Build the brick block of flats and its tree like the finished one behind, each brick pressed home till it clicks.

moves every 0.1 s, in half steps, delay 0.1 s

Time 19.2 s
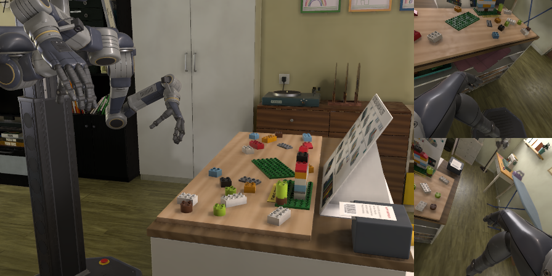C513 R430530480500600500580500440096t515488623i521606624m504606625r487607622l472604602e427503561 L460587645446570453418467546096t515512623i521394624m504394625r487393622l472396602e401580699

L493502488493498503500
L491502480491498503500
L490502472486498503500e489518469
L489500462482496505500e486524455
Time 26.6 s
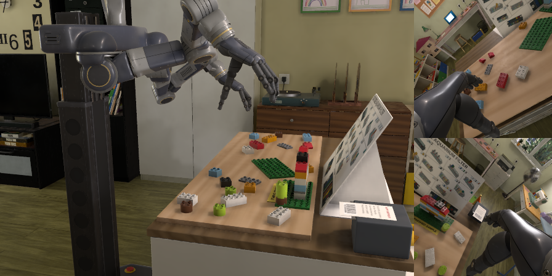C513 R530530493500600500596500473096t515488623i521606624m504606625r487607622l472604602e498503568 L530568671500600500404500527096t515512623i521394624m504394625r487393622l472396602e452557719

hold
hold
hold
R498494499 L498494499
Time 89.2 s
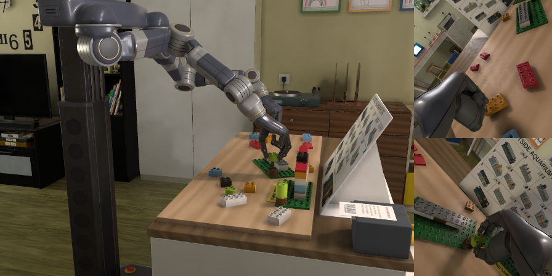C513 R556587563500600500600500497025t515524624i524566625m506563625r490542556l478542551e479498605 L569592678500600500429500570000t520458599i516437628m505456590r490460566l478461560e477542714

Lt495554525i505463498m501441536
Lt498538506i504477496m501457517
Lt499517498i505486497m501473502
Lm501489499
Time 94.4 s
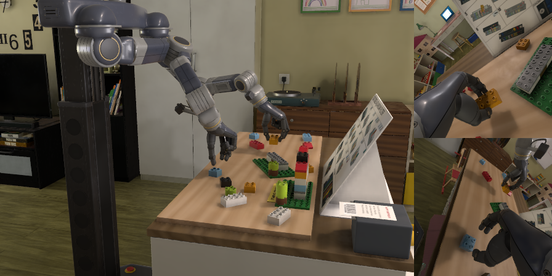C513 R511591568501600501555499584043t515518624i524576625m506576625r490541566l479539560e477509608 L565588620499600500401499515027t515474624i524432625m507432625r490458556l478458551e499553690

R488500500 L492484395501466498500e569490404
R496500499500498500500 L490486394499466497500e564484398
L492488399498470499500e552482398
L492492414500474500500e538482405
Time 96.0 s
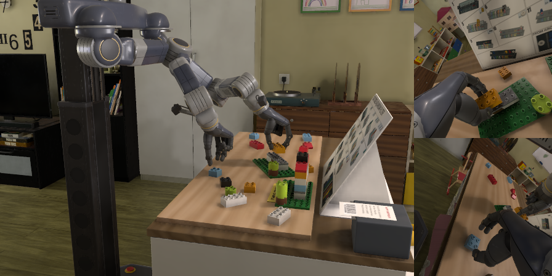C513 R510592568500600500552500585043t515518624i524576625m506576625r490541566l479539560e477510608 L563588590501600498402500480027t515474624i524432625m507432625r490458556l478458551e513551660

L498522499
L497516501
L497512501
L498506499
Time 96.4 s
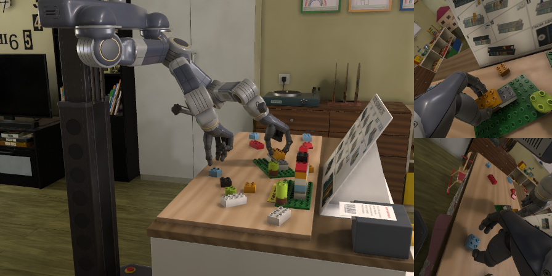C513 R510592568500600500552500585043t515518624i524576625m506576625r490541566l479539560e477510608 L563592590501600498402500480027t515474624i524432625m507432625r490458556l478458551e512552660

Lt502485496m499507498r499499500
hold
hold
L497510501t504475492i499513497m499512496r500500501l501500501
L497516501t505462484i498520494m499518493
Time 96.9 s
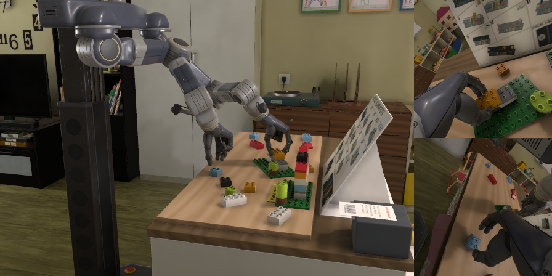C513 R510592568500600500552500585043t515518624i524576625m506576625r490541566l479539560e477510608 L563592590501600498402501480026t515474624i524433625m506433625r490457556l478458551e512552660

L497522501t506458481i497521493m499520492
L497526501502500501500r500500499
L497532501t505459481l500500499
L497532501i498521492r500499499
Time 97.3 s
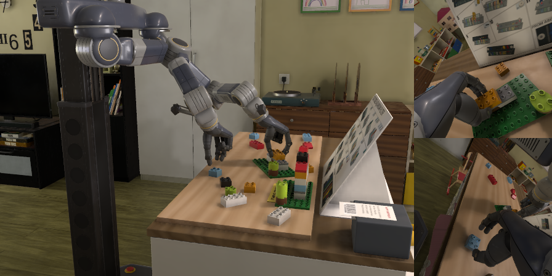C513 R509591568500600500552500585043t515518624i524576625m506576625r490541566l479539560e477510608 L563593590502600498402502480025t514473624i523433625m505433624r490457556l478458551e511553660

L497532501
hold
L497532501
hold
R501504498 L496530502t504467487i498515495m500514494
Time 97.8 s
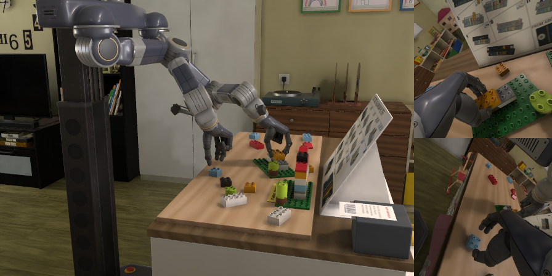C513 R509592568500600500552500585043t515518624i524576625m506576625r490541566l479539560e477510608 L563593590502600498402502480025t514474624i524434625m505434624r490457556l478458551e511553660

R504520498 L496516502t501488498i499505499m500505499e502498501
R507538497t500504500i500496500m500497500 L497504501t500501500i500499500m500499500
R504540498t500505500i500495500m500496500 L497502501t500502500i500498500m500499500
R500532500500500500500i500495500m500496500 L494500501t500502500i500497500m500497500
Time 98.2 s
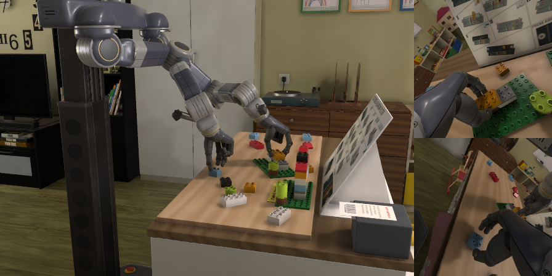C513 R511599568500600500552500585036t515522624i524572625m506573625r490541566l479539560e478514606 L563594590501600499402500480030t514477624i523432625m505432624r490457556l478458551e512552660

R494516501t500504500i500495500m500496500 L494490501t500503500i500496500m500496500
Rt500504500i500495500m500496500 L494478501t501507500i500494500m500492500r500502503l500501504
Rt500504500i500495500m500496500 L495468511500502500500t501505500m501495500r500501503l500501503
Rt500499500i499500500m500496500 L497466527500506500500i500497500m501497501r500502506l501502505
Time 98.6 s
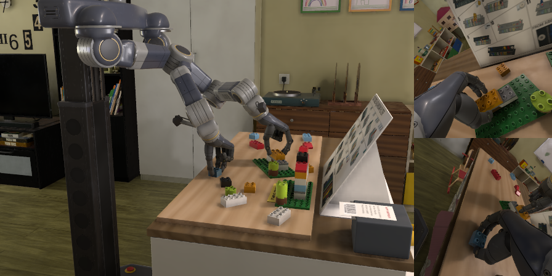C513 R510600568500600500552500585029t515524625i524568626m506569625r490541566l479539560e477515606 L563590591501600499402500480042t515482624i523426625m506425624r490458558l478459553e512552661

Rt500502500i499499500m500501500 L496474554500514500500r500501504l500500503e487502561
Rt500508498i499497499m500499499r500500499l500500499 L491488583500522500500i500499500l500500503e468510589
R500492500t501514497i499493499m500496499r500500497l500500497e505490496 L488500602500526500500r500500502e447516604
R506484502500504500500t501515496i499492498m500494498l501500497 L487506608502528501500r500500502l501500502e431514603
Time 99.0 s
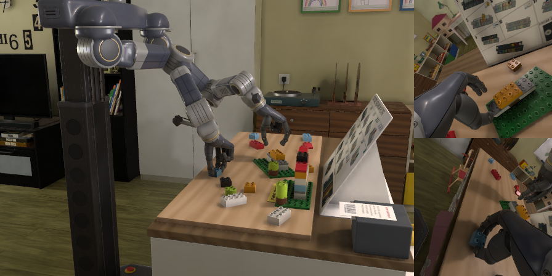C513 R510600568500600500552500585028t515525624i523568626m507569625r490541565l479539559e478515606 L561587608501600498400501495043t515483624i524425625m506424625r490459563l478460557e505554678

R526474505500512500500m499493498r500500497 L487506608502530501500r500500502e422508597
R546470506500520500500i499491498r500500497l501501497 L488506609500530500500r500500502e417500591
R566472512500528500500 L489506612500528500500l500501501e416492586
R579474514500536500500r500500497l500500498 L489506612502528501500t500499500r500501501e418482578
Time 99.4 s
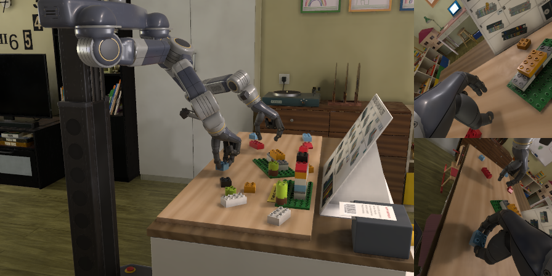C513 R520594570499600500564500577027t515526624i523567626m506568625r490541561l480540555e478508607 L559588632501600498402501517043t515483624i524425625m506424625r490459565l479460559e487554699

R587474513501538498500r500500497l500500498 L487506611502528501500e422472569
R587474513501538498500 L487504611500528500500e426464562
R587474513498538499500r499501498l500501498 L488504609500528500500e433458555
R587474513498538499500 L488504609502528501500e443456547
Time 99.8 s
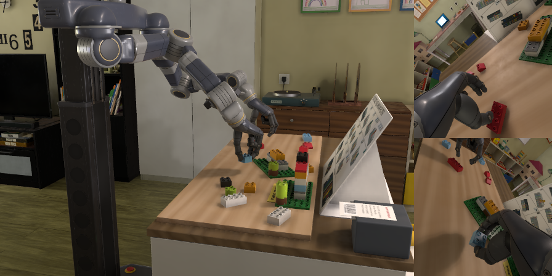C513 R542588574499600500585501552027t515525624i523567626m506568625r490541558l479540552e478502607 L557590659500600499408501540043t515482624i524425625m506424625r490460566l478461559e470547713

R587476513499538497500 L488504609503528499500e451460535
R585478512501538498500m500494498r500501499l500501499 L487504608500530500500
R579484514501536498500 L487504604500530500500
R569494511499530497500 L489504593500526500500
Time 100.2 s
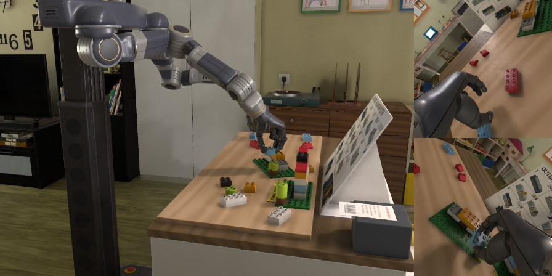C513 R559584576500600501595500530027t515525624i523567626m506568625r490542557l478541551e479500606 L555591680500600500417500557043t515482624i524425625m506424625r490460566l478461559e461540719

R548500507498520499500r500501499 L491502568500520500500
R524504504500512500500e507506493 L493500541500512500500
R507504500e507498493 L494500517502506501500
R499500497501502498500e501498498
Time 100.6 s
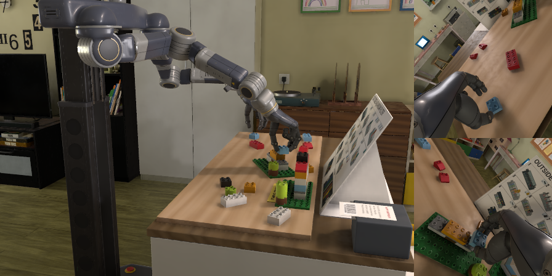C513 R566585578500600500598500520027t515525624i523567626m506568625r490543556l478541551e481501604 L554592691500600500424500564043t515482624i524425625m506424625r490460566l478461559e459539719

R497498498
hold
hold
hold
R497512498501502498500
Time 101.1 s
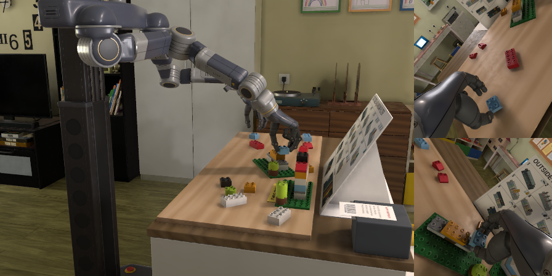C513 R566585578500600500598500520027t515525624i523567626m506568625r490543556l478541551e481501604 L554592691500600500424500565043t515482624i524425625m506424625r490460566l478461559e459539719

R495526497502502497500
R496530499502502497500
R497524501
R497518501 L498498499
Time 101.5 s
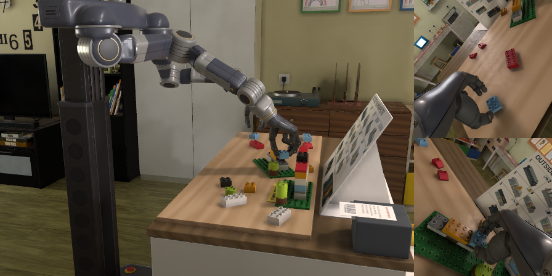C513 R566591578502600502598498518027t515525624i523567626m506568625r490543556l478541551e481505604 L554592691500600500424500565043t515482624i524425625m506424625r490460566l478461559e460539719

R498510499
R497506498
R497504498
hold
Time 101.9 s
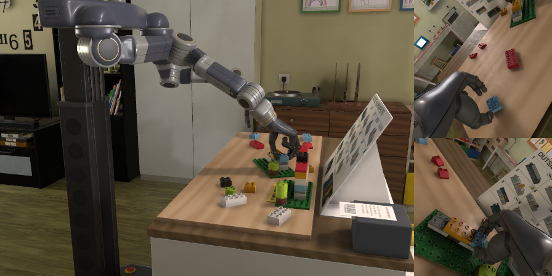C513 R566592578502600502598497518027t515525624i523567626m506567625r490543556l478541551e481506604 L554592691500600500424500565043t515482624i524425625m506424625r490460566l478461559e460539719

hold
R497508498t503525493i499487496m500489497r500500501l500500501
R497512498t504538485i498480493m499483493
R496514499t505541482i497478492m499481492
R497516501t505542481r500500499l500500499
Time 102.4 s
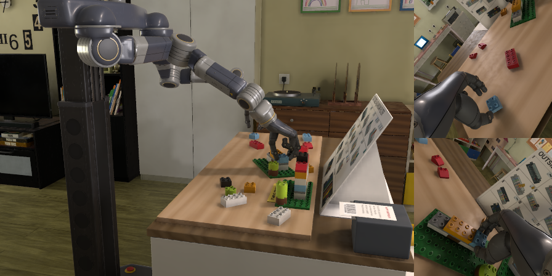C513 R566593578502600502598497518025t515526624i523566625m506567625r490543557l478541552e481507604 L554592691500600500424500565043t515482624i524425625m506424625r490460566l478461559e460539719

R498518499i497478491
R497520498
hold
hold
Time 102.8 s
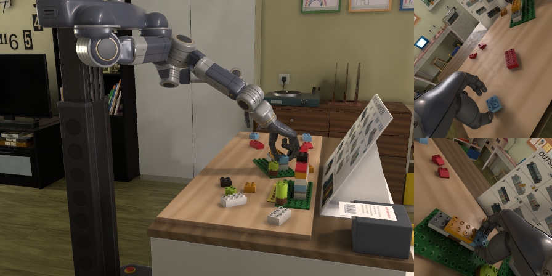C513 R566593578503600502598497518025t514526624i522566625m506566624r490542556l478541551e481507604 L553592691500600500424500565043t515482624i524425625m506424625r490460566l478461559e460539719

R497512498501500503500t502523493i499489497m500490497e506496494 L502520497
R497504498t500501500i500500501m500499500e505494496 L502540494t500496500i500503500m500504500
R497502498t500498500i500501500m500501500 L501542496i500504500m500505500e498516492
R497500498t500498500i500502500m500503500 L498530499t500496500m500505500e499508494
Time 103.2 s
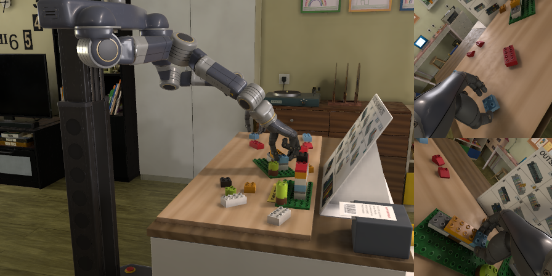C513 R566593578501600502598498518030t514523624i522568626m506568625r490542556l478541551e482506603 L554599691499600500424500565036t515479624i523428625m506429625r490460566l478461559e460542718

R497494498t500498500i500504500m500504500 L497516498t500496500i500504500m500505500
R495482497t500493500i500508500m500508500r500499502l500499501 Lm500505500
R495466490501502498500i501506500m500505500r500497503l501498505 Lt500497500i500504500m500505500
R494454480500504500500t501496500r500499506l500499504 Lt500501500i500503500m500500499
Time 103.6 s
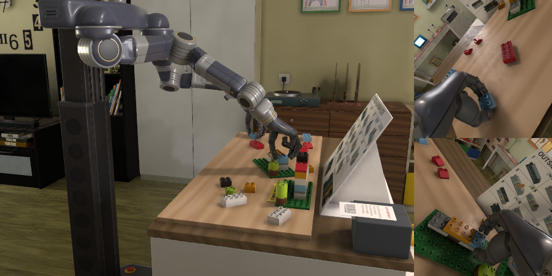C513 R565588576502600502599498517043t514517624i523575626m506575625r490540559l478540554e481504604 L554601690500600500424500565030t515477624i524432625m506433626r490460566l478461559e460542718

R489452455500510500500t501500500i501501500m500501501r500499504l501499503e503466495 Li500503500m500499499
R485454431500516500500r500500503l501500502 L498496499i500504500
R480456413500522500500r500500502 L498490496t500496500i500499500m500502500
R480456406499524502500r500500502l500500502e516476479 L499484490501498498500t501489498i500501499m500505499r500499498l501500499
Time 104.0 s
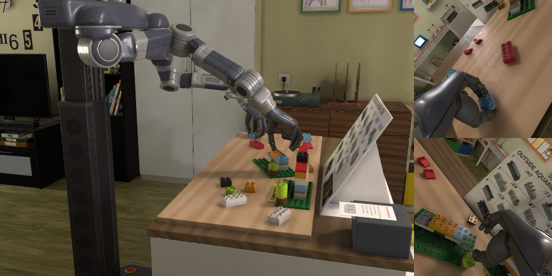C513 R562578561502600501600498504043t515518624i524575626m506576626r490540563l479539556e482497603 L554599690500600500424500564030t515477624i524433625m506433625r490460566l478461559e460542718

R479456403499524502500r500500502e520472473 L500476471501490498500t501485497i499504499m500507498r500500497l501500497
R479456403500524500500r500500502l500500502e517472473 L502470446500484500500t501486497i499507499r500500497
R479460403500524500500r500500502e520480470 L505472420500478500500m500508498r500500497l501500497
R481464401499524502500l500500502e522486466 L507476402500472500500i499507498r500500497
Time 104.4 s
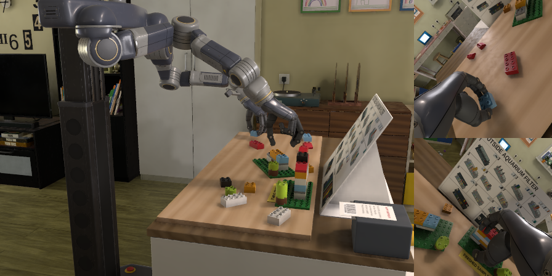C513 R559570543502600501599499488043t515518624i524575626m506576626r490540565l478539558e486491597 L555595679500600500417500556027t515475624i523433625m507433625r490460562l479461556e461541718

R479474400499524502500e524492463 L507480395500470500500r500500497l501499498
R478488398500524500500e527500458 L507482395500468500500r500500497l500500498
R481508401500524500500e531512453 L507484395500468500500e554542461
R480528406499524502500e530524450 L508484393499468497500t501486497r500499498l500500498e563548448
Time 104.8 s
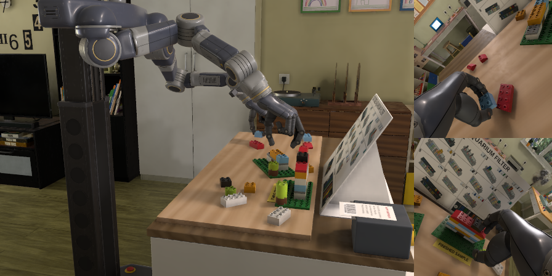C513 R555568521501600501595499470043t515518624i524575626m506576626r490540566l478539560e492491587 L557591656500600500407500536027t515475624i523433625m507434625r490460559l479461554e471546713

R480544410499522502500e531534449 L508486393501468498500e573540443
R481554411500520500500e529542445 L507486395500468500500e583530435
R482560414500520500500e525546443 L507484395500468500500r499499499l500499499e587524425
R481560416498522499500e521546442 L508484393501468498500e589514417
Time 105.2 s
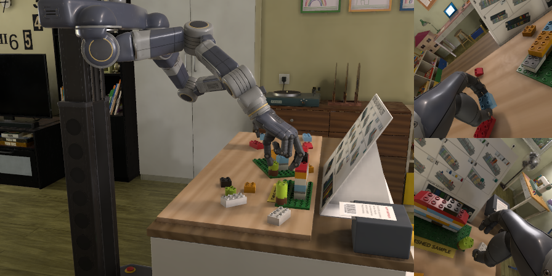C513 R551579502500600501589500455043t515518624i524575626m506576626r490540566l478539560e498499576 L559588633500600500401500512027t515475624i523433625m507434625r490459557l479460552e487553699

R483558420498520499500e517544442 L508486393501468498500e591504409
R483554427498518499500e513542444 L507486395500468500500r500499499l500499499e585496403
R487538446498514499500 L505488401498472499500e574490405
R492522468500508500500 L503492414499476497500
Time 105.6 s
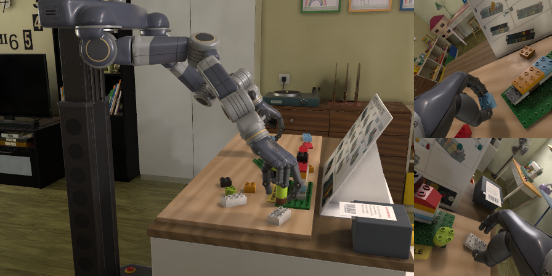C513 R548591485500600500582500443043t515518624i524575626m506576626r490540566l478539560e501507564 L561585609500600500401500487027t515475624i523433625m507434625r490458556l478459551e505553679

R494508487500504500500 L501496443501484498500
L499500468500492500500
L499500487
hold
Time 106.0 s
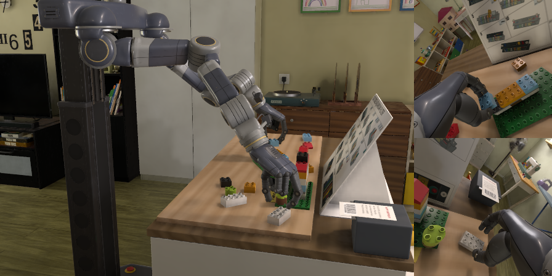C513 R548592484500600500581500442043t515518624i524575626m506576626r490540566l478539560e501508563 L561585602500600501402500481027t515475624i523433625m507434625r490458556l478459551e510552670

hold
hold
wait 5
L496500499503500499500
L496504499507502500500
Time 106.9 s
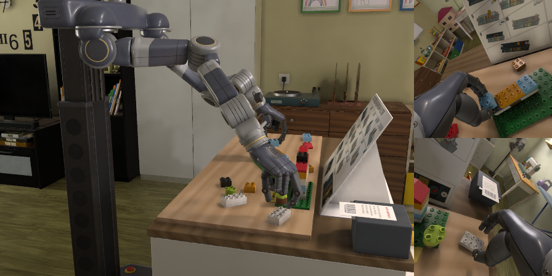C513 R548592484500600500581500442043t515518624i524575626m506576626r490540566l478539560e501508563 L561585602500600501402500481027t515475624i523433625m507434625r490458556l478459551e510552670

L497514501507504500500
L497522501503502499500
L497526501
L498522499
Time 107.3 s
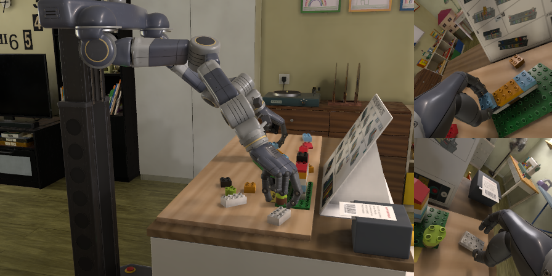C513 R548592484500600500581500442043t515518624i524575626m506576626r490540566l478539560e501508563 L561589602500600504402501482027t515475624i523433625m507434625r490458556l478459551e509553669

L498516499
L498512499
hold
L497504501
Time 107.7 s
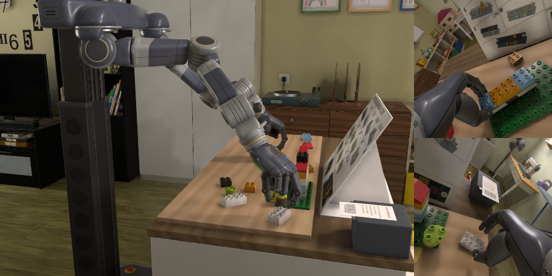C513 R548592484500600500581500442043t515518624i524575626m506576626r490540566l478539560e501508563 L561592602501600504402501482027t515475624i523434625m507434625r490458556l478459551e509554669

R499500502
hold
Lt501482495i500507498m499510496r500499500
L497508501t503469489i499514496m499516493r500500501l500500501
L497512501t504459482i498519493m499520490
L497514501r500499500e502498501
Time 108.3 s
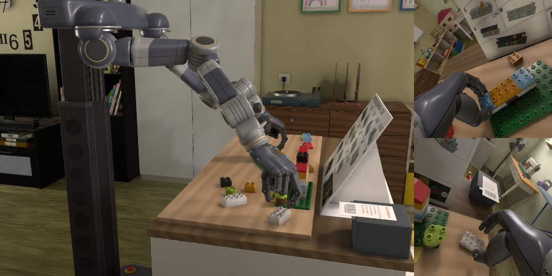C513 R548592485500600500581500442043t515518624i524575626m506576626r490540566l478539560e501508563 L561592602501600504402502482025t515475624i524434625m507435624r490458557l478459552e508554669

L497518501t504459481i497520493m498521490l501500500
L500518500r500499499
L497520501l500500499
Lt505458481m499520491
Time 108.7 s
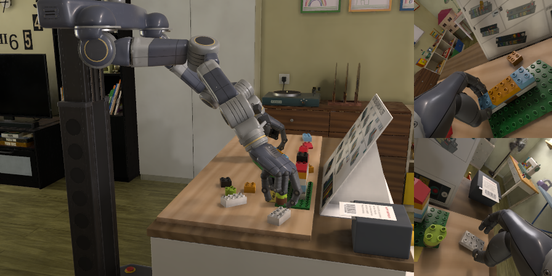C513 R548592485500600500581500442043t515518624i524575626m506576626r490540566l478539560e501508563 L561593602501600504402502482025t514475624i524435625m506435624r490457556l478459551e509554669

hold
hold
R502520501 L499510502t502478493i499510497m500510496
R503538502499500502500t500504500i500495500m500495500 L499502502t501500500i500501500m500501500
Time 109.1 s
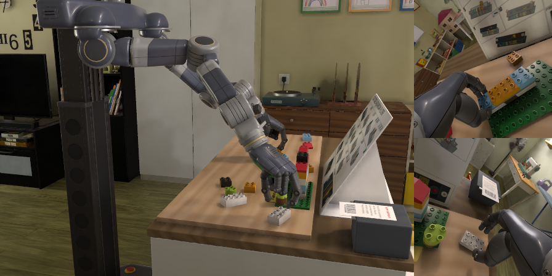C513 R548595485500600500581500442042t515518624i524575626m506576626r490540566l478539560e501510563 L561593602501600504402501482026t514475624i524434625m506435624r490457556l478459551e509554669

R502540501t500505500m500494500 L497502501t500501500i500499500m500499500
R500530500t500505500i500494500m501494500 L496500502t500502500i500497500m500497500
R497516501t500504500i500494500m501494500 L494492501t500502500i500496500m500496500
Rt500504500i500494500m500494500 L496482502t500507499i500492500m500492500r500501502l500500501
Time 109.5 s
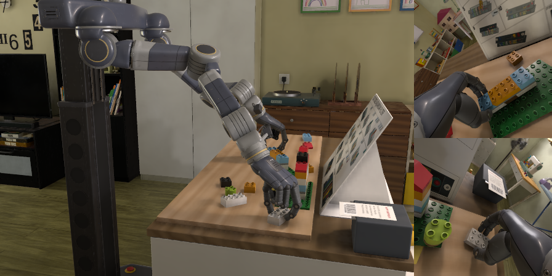C513 R548601485499600500581500442030t515523624i524568626m507568626r490540566l478539560e500515562 L561592602500600504402501482034t514479624i524431625m505431624r490457556l478459551e509554669

Rt500501500i500497500m500497500 L502470508t500505500r500502506l501502505
Rt500505499i500498499m500498498l501500499 L511464519500502500500m501495501r500501504l501501504
Rt501511497i499496498m500496497r500500497l501500497 L525472542500504500500t501500501r500503504l501502504e501486532
R499498502t501516496i499494498m499494497 L537486564500506500500i500499501r500502504l501502503e491488551
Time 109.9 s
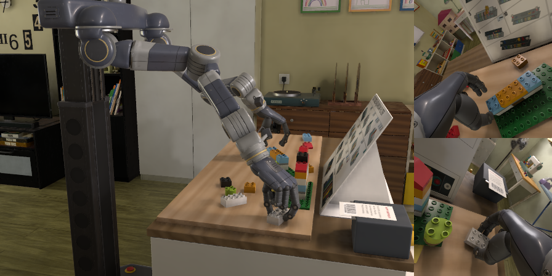C513 R548600485499600500581500442028t515524624i524567625m507567625r490540564l479539558e500515562 L565586609500600504401501484044t515483624i524425625m506424625r490460562l479461556e510551673

R498490503t501514497r500500497l501500497e501490498 L545496582497508501500r500501504l501501503e481492559
R498478506i499493498m500493498r500500497l501500498e502482504 L549502589497508501500t500499500r500500502e473496559
R500456514500496500500m500493498l500500498e502472516 L553506591498508499500r500500502e475494553
R501436527500492500500r500500497l500500498e499460528 L553506591498510499500r500500501l500500501e477492547
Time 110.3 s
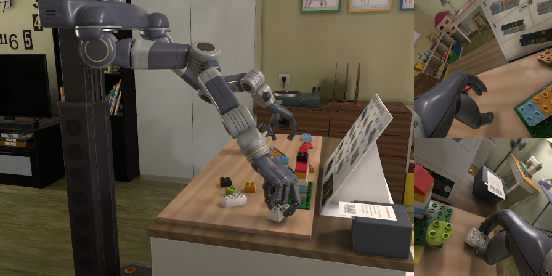C513 R549594487500600500582500443027t515524624i523566625m506566625r491540561l479539555e501511564 L577587628500600503400501491044t515483624i524424626m506424625r490460565l479461558e504550686

R505424544500490500500e495452540 L553506591500510500500e480488542
R507422559500486500500t501514497r500500497l500501498e490450548 L553506591498508499500e486486536
R510432573500482500500e484454554 L551506590498508499500e489484531
R511444581500480500500e479460558 L551506590497508501500
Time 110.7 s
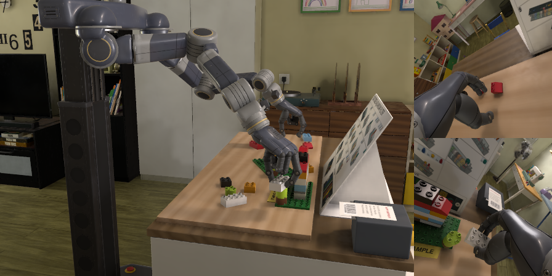C513 R551580499500600499587500451027t515524624i523566625m506566625r491540558l479540553e498500575 L587589645500600502400500497044t515483624i524424626m506424625r490460566l479462559e500547694

R513452590502478501500r499501499l500501498e477464554 L552504589498508499500
R514460592502478501500e473472556 L552504589498508499500
R514468595500478500500e472474551 L550504588498508499500
R513480597500476500500r500502499l500501499 L550504588498508499500
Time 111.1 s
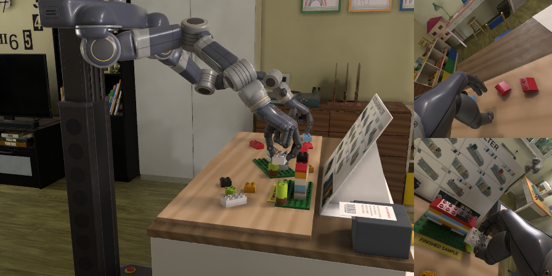C513 R554571519500600499594500467027t515524624i523566625m506566625r490541557l478541551e492492587 L599590665500600501400500503044t515482624i524424626m506424625r490460566l479462559e501542698

R514494600502476501500 L549504582500510500500
R514508600502474501500e474502540 L545504574500508500500
R514516600501474498500e474502536 L532502554499506497500
R516516601501476498500e477508532 L517500533
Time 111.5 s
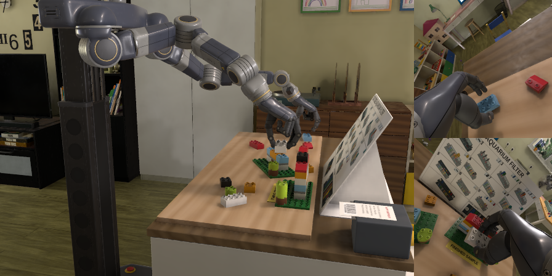C513 R558572542500600499599500485027t515524624i523566625m506566625r490542556l478542551e485492597 L609592682500600500400500509044t515482624i524424626m506424625r490460566l479462559e506538696

R516516601500476500500e479512529 L505498515
R514518600500476500500e481514526
R514518600501476498500e479512525
R514518600501476498500e481514521
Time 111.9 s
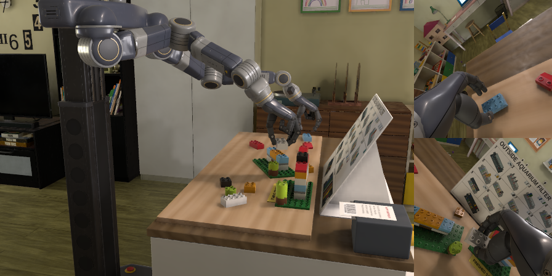C513 R562576567500600499600500506027t515525624i523566625m506566625r490542556l478542551e480494604 L610592684500600500400500509044t515482624i524424626m506424625r490460566l479462559e507537696

R512518591500476500500e489514514
R511518579502480501500
R507514552502488501500
R501510527501492498500
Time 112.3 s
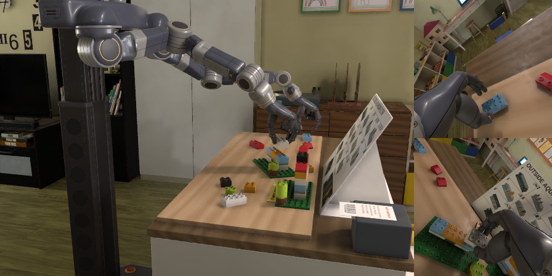C513 R565580581499600500598501518027t515525624i523566625m506566625r490542556l478542551e478497607 L610592684500600500400500509044t515482624i524424626m506424625r490460566l479462559e507537696

R499504509
hold
R498498499
L498498499
hold
